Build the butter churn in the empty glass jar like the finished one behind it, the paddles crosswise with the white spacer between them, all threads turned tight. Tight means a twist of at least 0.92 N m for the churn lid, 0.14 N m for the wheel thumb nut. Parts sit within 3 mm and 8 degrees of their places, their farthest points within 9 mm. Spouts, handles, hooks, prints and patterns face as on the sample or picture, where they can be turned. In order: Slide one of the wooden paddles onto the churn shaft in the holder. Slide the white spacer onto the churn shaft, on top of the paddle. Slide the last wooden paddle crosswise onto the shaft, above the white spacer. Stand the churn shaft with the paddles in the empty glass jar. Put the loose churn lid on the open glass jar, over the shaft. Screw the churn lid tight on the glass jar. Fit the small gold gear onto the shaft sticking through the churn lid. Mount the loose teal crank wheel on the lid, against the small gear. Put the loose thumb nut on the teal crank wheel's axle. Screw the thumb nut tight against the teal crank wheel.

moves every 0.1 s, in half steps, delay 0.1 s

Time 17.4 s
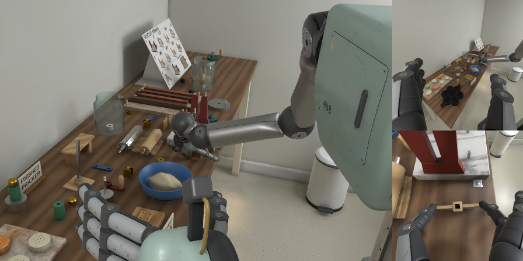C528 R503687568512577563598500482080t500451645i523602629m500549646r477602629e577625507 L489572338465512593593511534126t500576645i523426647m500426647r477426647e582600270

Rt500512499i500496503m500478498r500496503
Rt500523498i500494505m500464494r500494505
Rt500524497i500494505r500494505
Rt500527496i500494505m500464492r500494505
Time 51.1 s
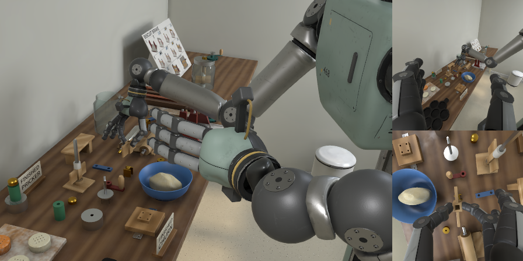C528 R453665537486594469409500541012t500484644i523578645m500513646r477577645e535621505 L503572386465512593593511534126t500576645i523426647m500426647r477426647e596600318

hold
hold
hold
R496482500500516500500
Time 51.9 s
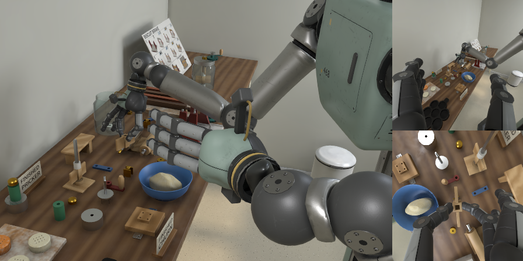C528 R450657536478594474424500565012t500484644i523578645m500513646r477577645e536622503 L503572386465512593593511534126t500576645i523426647m500426647r477426647e596600318

R483456490500554500500
R483460492500556500500
R481462490498556500500
R473464485498554500500
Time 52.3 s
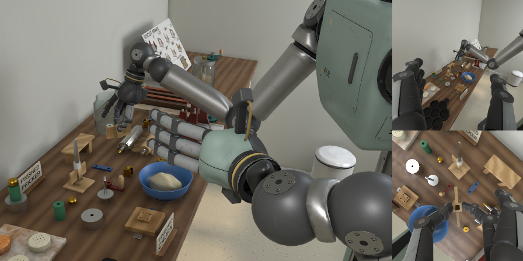C528 R446648534470594484453500588012t500484644i523578645m500513646r477577645e539624504 L503572386465512593593511534126t500576645i523426647m500426647r477426647e596600318

R464466479500554500500t500521490m500471485
R456478474500556500500
R454494472500554500500
R454500472500554500500
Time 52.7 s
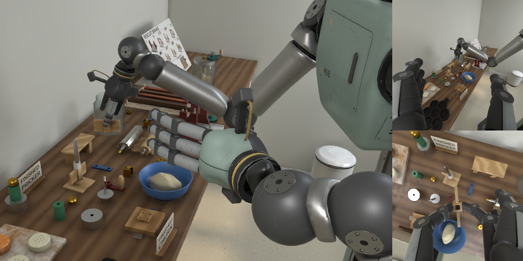C528 R436642529466594499498500600012t500484644i523578645m500514646r477577645e537623512 L503572386465512593593511534126t500576645i523426647m500426647r477426647e596600318

R456498474500554502500
R464498479500544502500
R475498484500530500500
R487498491500516500500
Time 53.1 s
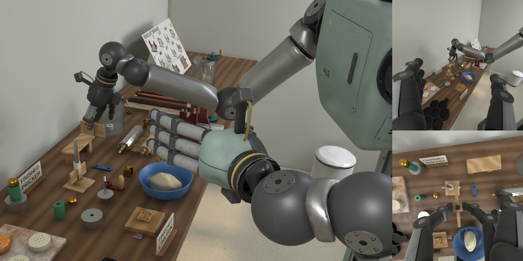C528 R427642524468594510531500595011t500485644i523578645m500514646r477577645e530618517 L503572386465512593593511534126t500576645i523426647m500426647r477426647e596600318

hold
hold
hold
hold
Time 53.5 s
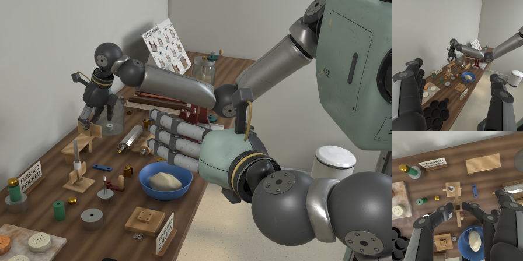C528 R426642523469594513538500593011t500485644i523578645m500514646r477577645e528616517 L503572386465512593593511534126t500576645i523426647m500426647r477426647e596600318

hold
R484500499502500500500
R468500495
R460500494502500500500
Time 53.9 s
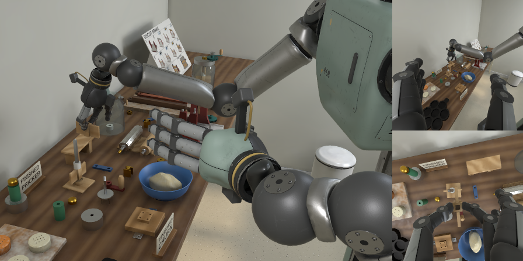C528 R424642522469594513537500593011t500485644i523578645m500514646r477577645e527615516 L503572386465512593593511534126t500576645i523426647m500426647r477426647e596600318

R462502494504498500500
R472506495
R482510498
R494506501
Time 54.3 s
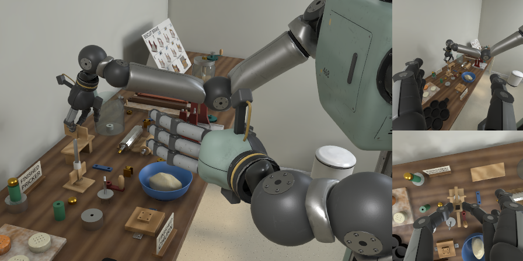C528 R415643520469594515537498593011t500485644i523578645m500514646r477577645e521609513 L503572386465512593593511534126t500576645i523426647m500426647r477426647e596600318

R500500502
hold
hold
R502502502
R502508502500502500500
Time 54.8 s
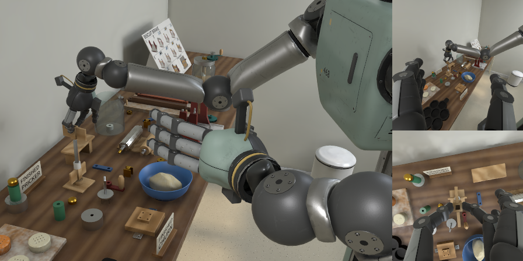C528 R414644520468594515537498593011t500485644i523578645m500514646r477577645e520608513 L503572386465512593593511534126t500576645i523426647m500426647r477426647e596600318

R504510502
R504508502
R502506502
hold
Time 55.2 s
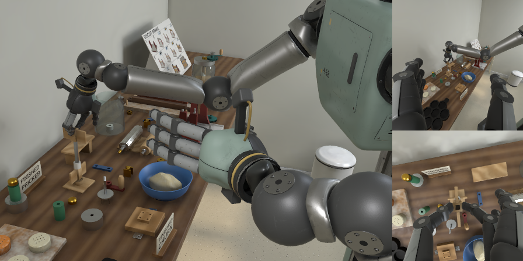C528 R414646520469594515537498593011t500485644i523578645m500514646r477577645e521608512 L503572386465512593593511534126t500576645i523426647m500426647r477426647e596600318

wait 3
R504498502
hold
R504498502
hold
R504498502
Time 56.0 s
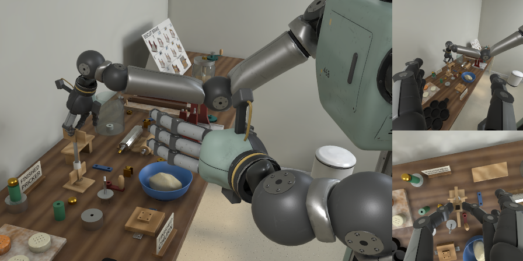C528 R414646520469594515537498593011t500485644i523578645m500514646r477577645e521608512 L503572386465512593593511534126t500576645i523426647m500426647r477426647e596600318

hold
hold
R502506502
R502516502
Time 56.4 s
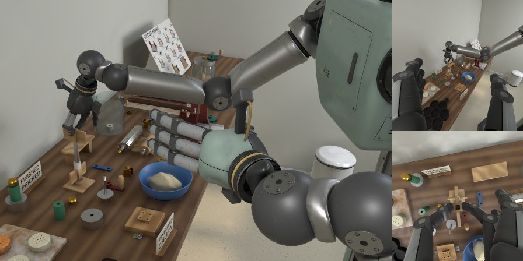C528 R414646520469594515537498593011t500485644i523578645m500514646r477577645e521608512 L503572386465512593593511534126t500576645i523426647m500426647r477426647e596600318

R502528500
R502538500
R502548502
R502554502
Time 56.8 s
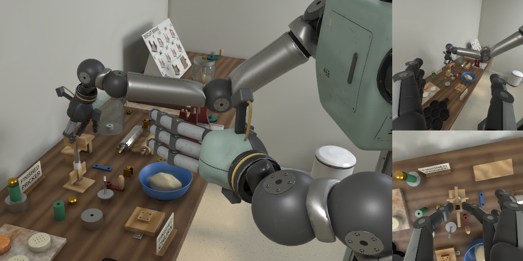C528 R414654520469594515537498593011t500485644i523578645m500514646r477577645e521609511 L503572386465512593593511534126t500576645i523426647m500426647r477426647e596600318

R502552502
R504546502
R504528502
R502514502
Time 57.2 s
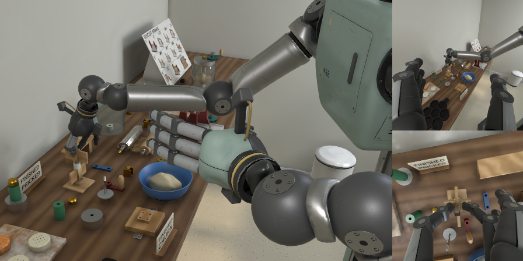C528 R414665520469594515537498593011t500485644i523578645m500514646r477577645e522610509 L503572386465512593593511534126t500576645i523426647m500426647r477426647e596600318

hold
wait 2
Rt500515493m500477489
Rt500505498m500492497
Rt500499500m500500501
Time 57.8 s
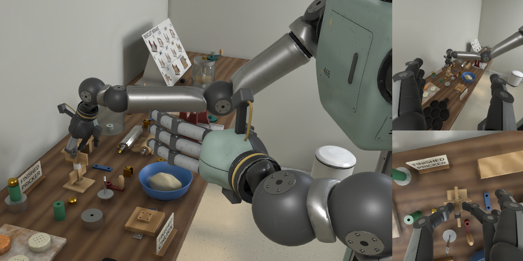C528 R414666520469594515537498593012t500484644i523578645m500514646r477577645e522610508 L503572386465512593593511534126t500576645i523426647m500426647r477426647e596600318

Rm500501500
Rt500499500
Rt500499500m500500499
Rt500497500m500502499
Rt500492500i500508496m500507500r500508496
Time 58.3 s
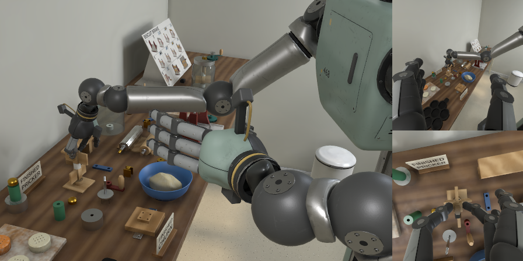C528 R414666520469594515537498593016t500482644i523578645m500516646r477577645e522610508 L503572386465512593593511534126t500576645i523426647m500426647r477426647e596600318

Rt500491500i500514492m500509500r500514492
Rt500494501i500514492m500506501r500517490
Ri500513491r500513491
Ri500510493r500512492
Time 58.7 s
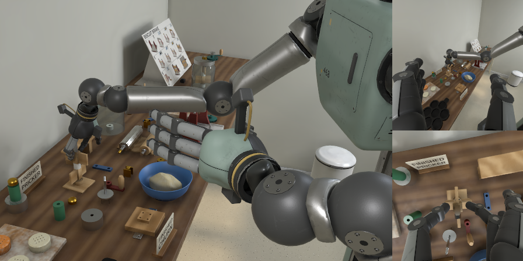C528 R414666520469594515537498593031t500475645i523590638m500524646r477591638e522610508 L503572386465512593593511534126t500576645i523426647m500426647r477426647e596600318

Ri500508494r500509493
Rr500507495
Ri500504497
Ri500503498r500503497
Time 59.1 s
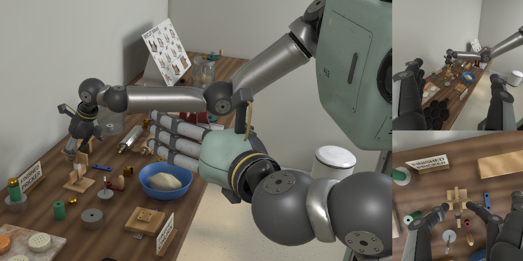C528 R414666520469594515537498593032t500474645i523599632m500524647r477601631e522610508 L503572386465512593593511534126t500576645i523426647m500426647r477426647e596600318

R504494502i500503498r500501498
R504466502r500501499
R502436502
R502424502
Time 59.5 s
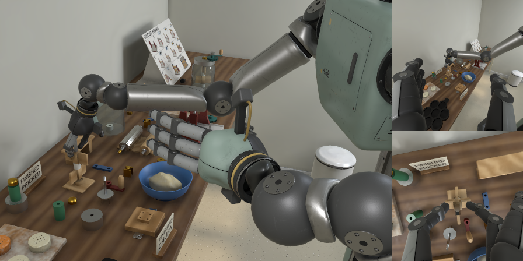C528 R414661520469594515537498593032t500474645i523603629m500524647r477602629e522610509 L503572386465512593593511534126t500576645i523426647m500426647r477426647e596600318

R504426502502498504500
R504444502504498518500
R506462503507498529500e542542518
R506482503504498522500
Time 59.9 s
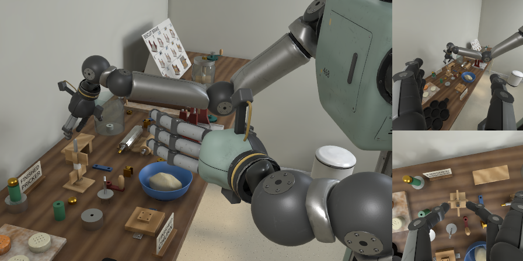C528 R414648520462591516537498593032t500474645i523603629m500524647r477603629e524612512 L503572386465512593593511534126t500576645i523426647m500426647r477426647e596600318

R504494502
hold
hold
hold
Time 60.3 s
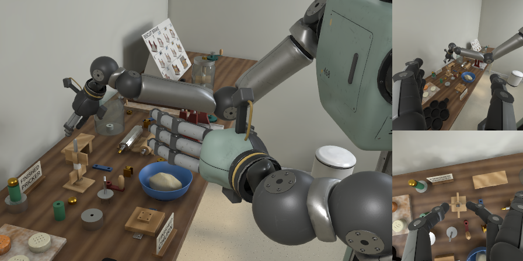C528 R414645521453587518536500593032t500474645i523603629m500524647r477603629e528616514 L503572386465512593593511534126t500576645i523426647m500426647r477426647e596600318

hold
R504518502
R506540503
R506548501
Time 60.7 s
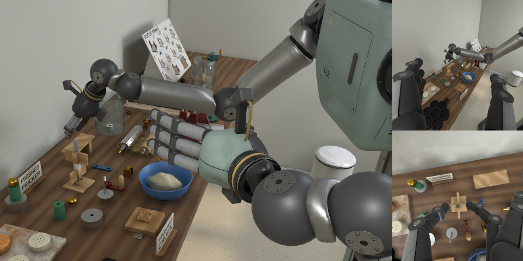C528 R414649521454587518536500593032t500474645i523603629m500524647r477603629e529616513 L503572386465512593593511534126t500576645i523426647m500426647r477426647e596600318

R504544502
R502526502
hold
hold
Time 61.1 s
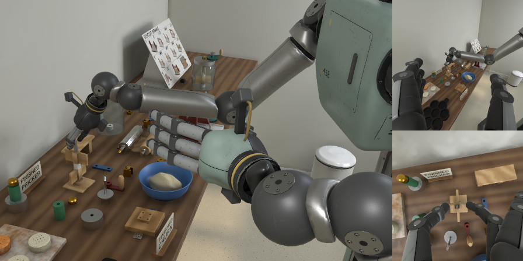C528 R415656520454587518536500593032t500474645i523603629m500524647r477603629e530618511 L503572386465512593593511534126t500576645i523426647m500426647r477426647e596600318

R504498502
Rt500502500m500498500
Rt500506500m500494500
hold
Rt500506500m500494500
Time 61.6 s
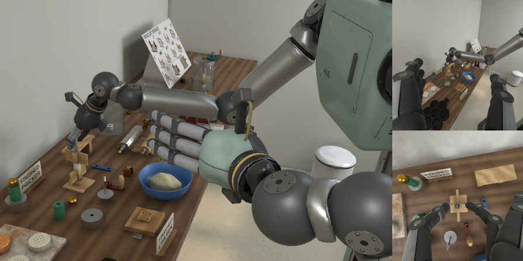C528 R415656520454587518536500593029t500476645i523603629m500523647r477603629e531618511 L503572386465512593593511534126t500576645i523426647m500426647r477426647e596600318

Rt500506500m500494500
Rt500506500m500494500
Rt500505500m500494500
Rt500506500m500495500
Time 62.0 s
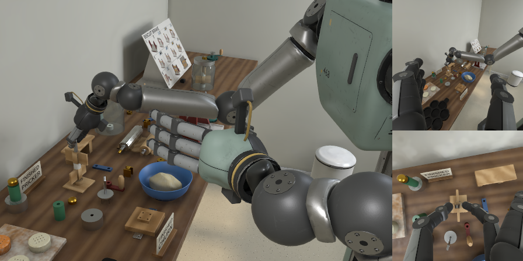C528 R415656520454587518536500593015t500483645i523603629m500515647r477603629e530618511 L503572386465512593593511534126t500576645i523426647m500426647r477426647e596600318

Rt500504499m500494498r500499501
Rt500510496i500497502m500486494r500495504
Rt500501500i500500499m500499500r500499500
Rt500504499i500499501m500495499r500499501
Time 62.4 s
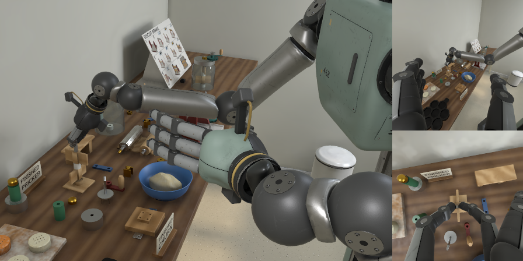C528 R415656520454587518536500593005t500487645i523602630m500510646r477602630e530618511 L503572386465512593593511534126t500576645i523426647m500426647r477426647e596600318

Rt500506498i500496504m500491497r500496503
Rt500508497i500494505m500488495r500494505
Rt500506497m500490495
Rt500506498i500494505m500492497r500494505
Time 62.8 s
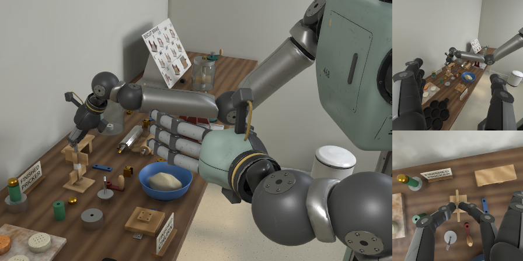C528 R415656520454587518536500593004t500488645i523599633m500509646r477598633e530618511 L503572386465512593593511534126t500576645i523426647m500426647r477426647e596600318

Rt500504499i500493505m500494498r500493505
Rm500495498
R502494502i500498501r500497502
R502470502t500503499i500499500m500496499r500498501
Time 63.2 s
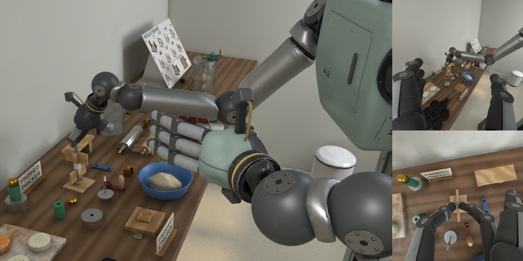C528 R415656520454587518536500593004t500488645i523591639m500509647r477590639e530618511 L503572386465512593593511534126t500576645i523426647m500426647r477426647e596600318

R502440502i500501499m500497499r500500499
R502418502t500502499i500502498r500503498
R504406502i500504497m500497499r500506496
R504402502t500501499i500505496m500498499r500507496
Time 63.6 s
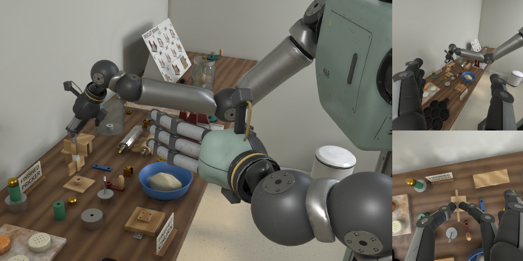C528 R415648520454587518536500593005t500488645i523590639m500510647r477589639e528616513 L503572386465512593593511534126t500576645i523426647m500426647r477426647e596600318

R502406502i500506496r500505496
R502418502r500504497
R502438504i500504497r500504497
R502466502t500503499i500501499m500496498
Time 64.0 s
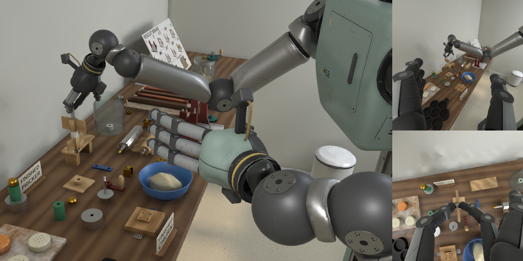C528 R415627520453587518536500593006t500487645i523596634m500510647r477596635e523611518 L503572386465512593593511534126t500576645i523426647m500426647r477426647e596600318

Rt500504499i500498501m500495498r500503497
Ri500496503m500494498r500499500
Ri500496503r500497503
Ri500496503r500494505
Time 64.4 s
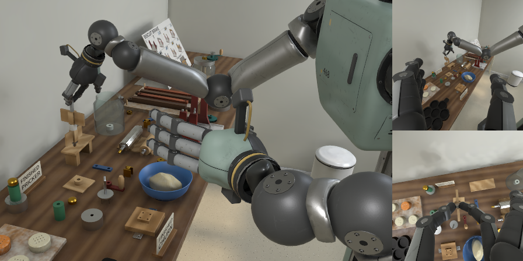C528 R415621520454587518536500593005t500488645i523596634m500510647r477598633e522609518 L503572386465512593593511534126t500576645i523426647m500426647r477426647e596600318

Rt500503499i500496503m500495498r500494504
Rt500502499i500498501m500497498r500498502 B502497496
Ri500501499m500497499r500501499 B508489483
Rt500501500i500504498m500498499 B516477467
